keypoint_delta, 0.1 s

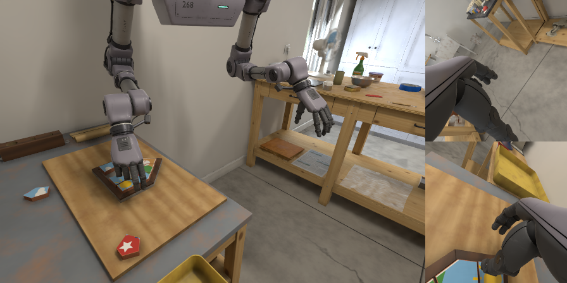R -212 412 542, 1 100 1, 44 1 -90, 55, tips 15 11 124, 24 81 125, 5 82 125, -11 40 66, -27 38 59. L 367 324 769, 17 98 10, -45 -1 90, 96, tips 15 12 123, 26 -105 124, 5 -106 125, -16 -106 122, -40 -102 103. Base. Camera 485, 1 46 89, 100 -3 0

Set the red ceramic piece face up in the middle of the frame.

R507500467525500509474500486t500500500i500501500m500500500r500500500l500501500 L500500500500500499500500499 B500500500
